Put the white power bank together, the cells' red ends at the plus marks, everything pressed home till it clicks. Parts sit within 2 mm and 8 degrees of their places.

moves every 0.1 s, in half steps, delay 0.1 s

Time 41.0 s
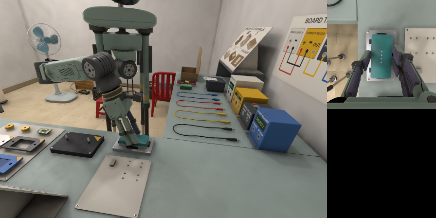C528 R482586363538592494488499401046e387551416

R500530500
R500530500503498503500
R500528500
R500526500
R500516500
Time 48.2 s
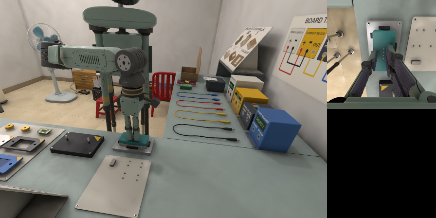C528 R482585364500600499488499401017e403532407

R500522500
R500526503503500500505
R501528504501500499508
R500530503
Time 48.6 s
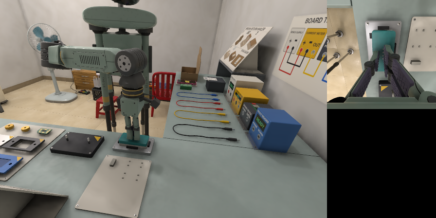C528 R482585364500600498488498401012e403532407

R501532501
R500534500
hold
hold
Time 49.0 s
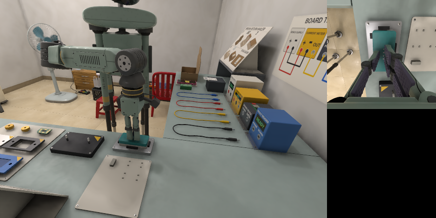C528 R482585364500600497488497401016e403532407

R500520503506500500500
R500504503504502499500
R497480508500510492500
R494454517495522483540
